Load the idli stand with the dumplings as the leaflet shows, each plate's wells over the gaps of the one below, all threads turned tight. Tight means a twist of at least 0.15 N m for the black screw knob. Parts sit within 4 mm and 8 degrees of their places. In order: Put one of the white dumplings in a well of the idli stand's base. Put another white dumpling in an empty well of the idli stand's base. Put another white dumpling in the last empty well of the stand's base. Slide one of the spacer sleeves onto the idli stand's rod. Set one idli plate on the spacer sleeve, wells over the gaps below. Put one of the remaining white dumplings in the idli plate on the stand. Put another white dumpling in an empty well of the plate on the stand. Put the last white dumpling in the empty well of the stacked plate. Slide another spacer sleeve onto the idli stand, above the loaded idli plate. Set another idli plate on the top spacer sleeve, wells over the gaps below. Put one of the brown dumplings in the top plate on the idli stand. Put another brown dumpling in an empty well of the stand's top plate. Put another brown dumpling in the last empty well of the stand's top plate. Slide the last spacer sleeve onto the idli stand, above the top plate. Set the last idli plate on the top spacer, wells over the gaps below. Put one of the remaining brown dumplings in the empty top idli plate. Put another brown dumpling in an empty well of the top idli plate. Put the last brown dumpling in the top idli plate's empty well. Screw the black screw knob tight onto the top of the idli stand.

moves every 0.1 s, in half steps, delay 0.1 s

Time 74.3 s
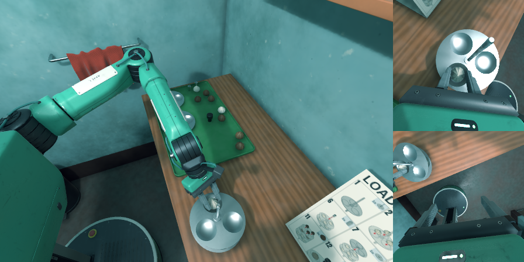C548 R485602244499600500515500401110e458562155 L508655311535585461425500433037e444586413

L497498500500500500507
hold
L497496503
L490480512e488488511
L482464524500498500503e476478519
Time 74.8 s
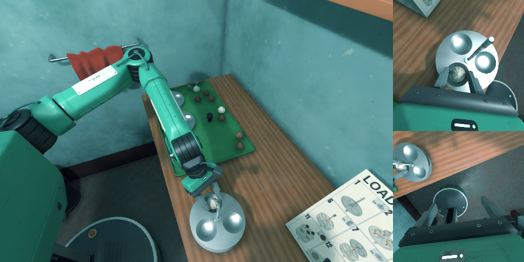C548 R485602244499600500515500401110e458562155 L508654312535585461425500433047e444586413

L480456546500486500500e463474529
L486460567500472500500
L502476588500466500500
L515498601500464500500
L521508606500462500500e451506537
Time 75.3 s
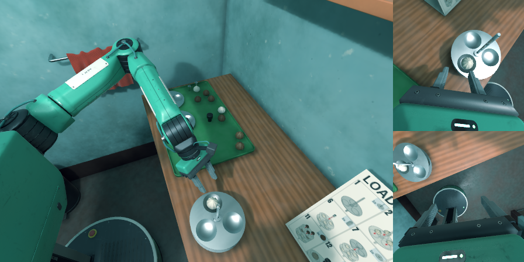C548 R485601244499600500515500401110e458562155 L505645326542585467438500422050e432581422

L523508607500462500500
L523504607501462498500
L521506609500462500500
L520508610500462500500e464508522
L521508609503462500500e470504517
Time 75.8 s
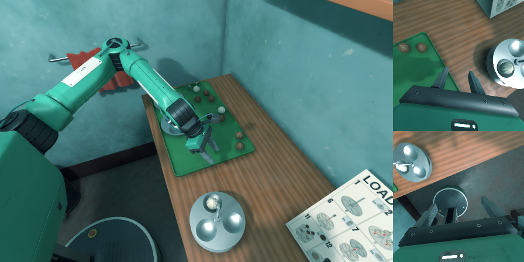C548 R485601244499600500515500401110e458562156 L512648356550585483469499405050e419584431

L520506608503462500500e476508514
L520508608500462500500e477506512
L520508608500462500500
L520506608501462498500
L518506609503462500500
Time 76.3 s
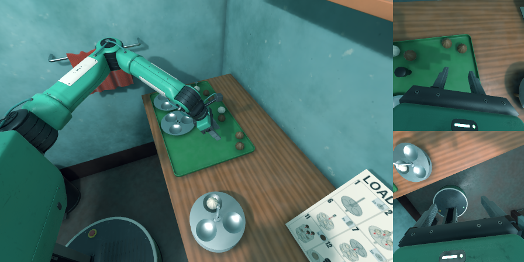C548 R485602244499600500515500401110e458562155 L518650386553585502505499400050e411586435

L517506608502462501500
L518506606500462500500e504500498
L518506606501462498500
L518504606501462498500
L517508608501462498500
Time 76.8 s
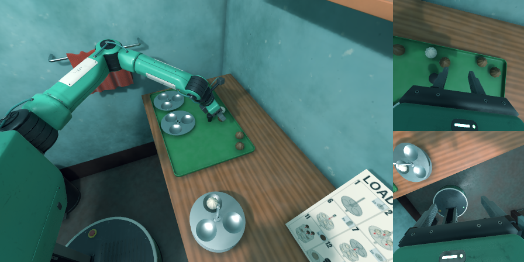C548 R485602244499600500515500401110e458562155 L524653416549585521540500408050e410587436

L515506604503464500500
L514508592502468501500e526502488
L510516560500478500500e526500488
L504524529501488498500e516510493
L501516508e511512496
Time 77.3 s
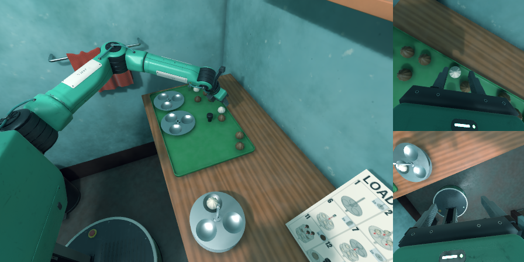C548 R485602244499600500515500401110e458562155 L528656441540585534565500424050e415589434

Le508502496
hold
hold
hold
hold
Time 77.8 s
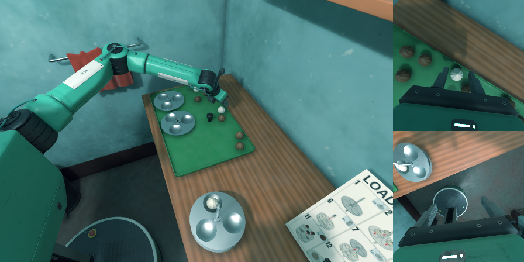C548 R485602244499600500515500401110e458562155 L528659443540585535567500426050e415590434

hold
L498496496
hold
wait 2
L499514502
L499528502
